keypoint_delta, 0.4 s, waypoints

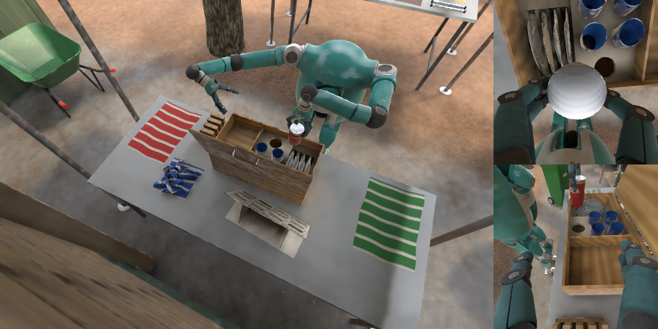R -122 1015 957, 77 53 -36, -42 -1 -91, 126, tips 0 -75 146, 12 74 147, -12 74 147. L 220 1052 787, -8 99 -11, -83 -1 55, 61, tips 0 41 145, 12 -38 146, -12 -36 146. Base. Camera 1382, -3 87 49, 100 3 0

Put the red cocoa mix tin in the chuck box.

R500500500500500500500500500t500500500i500501500m500500500 L412510534512501483496500514t500475494i500521496m500520496
